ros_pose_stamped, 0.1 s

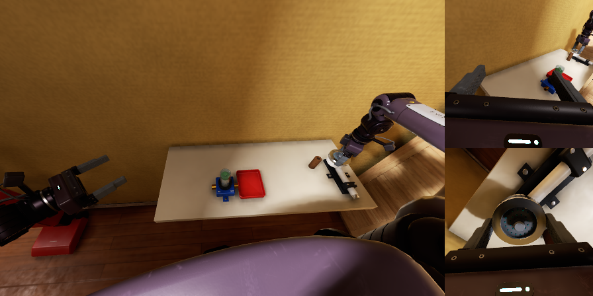R 397 -644 73, 0 0 -100, -63 78 0, 86. L 422 241 261, 57 -80 -17, -81 -59 8, 110. Base. Camera 127 -18 641, 61 -15 -78, -23 -97 0
right_pose: {position: {x: 0.3970, y: -0.6437, z: 0.0734}, orientation: {x: -0.335, y: 0.942, z: -0.002, w: 0.001}}
right_gripper: {position: 0.0859}
left_pose: {position: {x: 0.4219, y: 0.2415, z: 0.2609}, orientation: {x: 0.692, y: -0.324, z: 0.561, w: 0.319}}
left_gripper: {position: 0.1100}
base: {forward: 0.0000, left: 0.0000, turn_left: 0.000}

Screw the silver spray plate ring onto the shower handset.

right_pose: {position: {x: 0.3975, y: -0.6433, z: 0.0714}, orientation: {x: -0.110, y: 0.994, z: -0.002, w: 0.000}}
right_gripper: {position: 0.0806}
left_pose: {position: {x: 0.4223, y: 0.2411, z: 0.2607}, orientation: {x: 0.691, y: -0.324, z: 0.562, w: 0.319}}
base: {forward: -0.0001, left: -0.0001, turn_left: 0.000}
